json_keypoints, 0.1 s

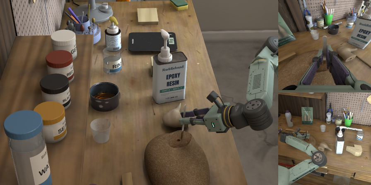R 732 -83 1049, 72 -52 -46, -59 -81 -1, 8. Base. Camera 952 1031 1980, -5 -80 -59, -100 7 0
{"arm": {"points": [645.8, -21.0, 1103.8, 740.6, -72.0, 1048.8, 723.7, -94.9, 1048.5]}, "base": [0.0, 0.0, 0.000]}

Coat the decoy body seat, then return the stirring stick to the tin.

{"arm": {"points": [653.4, -29.2, 1102.6, 745.5, -84.0, 1047.7, 733.7, -100.1, 1047.6]}, "base": [0.1, 0.0, 0.000]}
